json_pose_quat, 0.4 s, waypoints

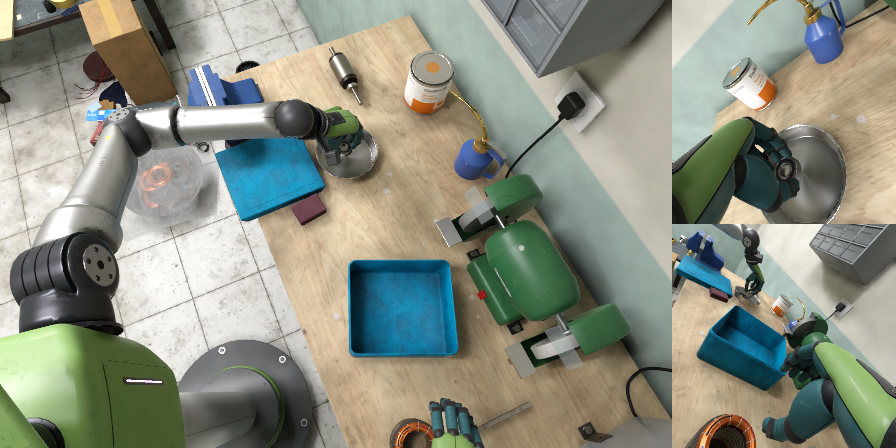R 518 -118 161, 12 32 -94, 34 87 35, 62, tips 15 8 124, 21 85 126, 4 86 125, -12 86 122, -28 88 110. L 531 496 66, 3 1 -100, -94 -35 -3, 27, tips 15 -26 124, 21 -68 125, 4 -70 126, -12 -62 121, -28 -65 109. Camera 380 -16 953, 9 35 -93, 97 -25 -1
{"right": {"position": [0.518, -0.118, 0.161], "rotation": [0.030, 0.181, 0.968, 0.173], "gripper": 0.062, "thumb": [0.015, 0.008, 0.124], "index": [0.021, 0.085, 0.126], "middle": [0.004, 0.086, 0.125], "ring": [-0.012, 0.086, 0.122], "little": [-0.028, 0.088, 0.110]}, "left": {"position": [0.531, 0.496, 0.066], "rotation": [0.015, -0.822, 0.570, -0.009], "gripper": 0.027, "thumb": [0.015, -0.026, 0.124], "index": [0.021, -0.068, 0.125], "middle": [0.004, -0.070, 0.126], "ring": [-0.012, -0.062, 0.121], "little": [-0.028, -0.065, 0.109]}}

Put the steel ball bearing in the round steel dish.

{"right": {"position": [0.518, -0.119, 0.161], "gripper": 0.063, "index": [0.021, 0.086, 0.126]}, "left": {"position": [0.532, 0.498, 0.038], "rotation": [0.017, -0.822, 0.569, -0.009], "gripper": 0.013, "thumb": [0.019, -0.066, 0.106], "index": [0.020, -0.043, 0.116], "middle": [0.005, -0.053, 0.120]}}
